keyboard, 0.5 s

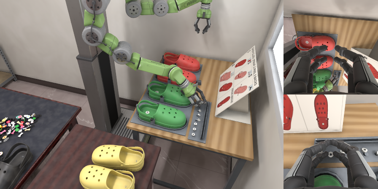R 331 856 897, 68 70 -24, -34 1 -94, 0, tips 18 -7 146, 18 7 146, -18 13 146, -18 -14 146. L 394 628 1377, -2 100 -6, 96 0 -29, 19, tips 18 18 147, 18 -17 147, -18 -18 147, -18 18 147. Base. Camera 898, -2 66 75, 100 3 0

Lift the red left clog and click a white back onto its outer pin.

R> r3 index 0 0 -1 L> z4 thumb 0 6 1 index 0 -6 1 middle 0 -5 1 ring 0 6 1
